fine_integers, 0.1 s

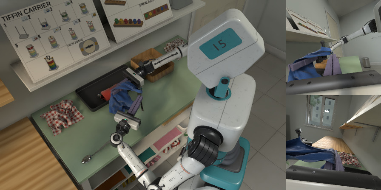R 590 -7 952, 37 92 -8, 93 -37 4, 5. L 440 -23 953, -1 -98 19, -100 1 -4, 2. Base. Camera 51 764 1942, 29 -61 -74, -90 -43 0
58995,-690,95240,-15441,-10900,-14636,538,43978,-2306,95288,10420,-11038,13167,184,0,0,0

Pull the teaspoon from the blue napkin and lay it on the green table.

59834,-1509,96350,-15580,-10756,-14414,0,42346,-2459,95091,9944,-11409,12849,0,-4,5,1
